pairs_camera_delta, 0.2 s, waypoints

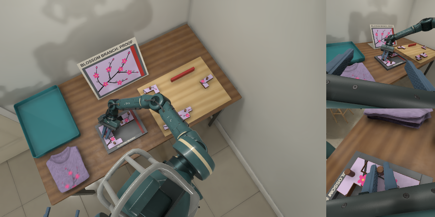R -335 161 1335, -34 88 34, -90 -41 14, 14. L -422 435 973, 9 -91 41, 99 13 7, 110. Base. Camera 1349, 0 -34 -94

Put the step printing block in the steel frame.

R: rotation rx=+0.0 ry=+0.1 rz=+0.0 grip=+10 | L: position x=+0 y=+0 z=+0 | base forward=+0 left=+0 turn_left=+0.0
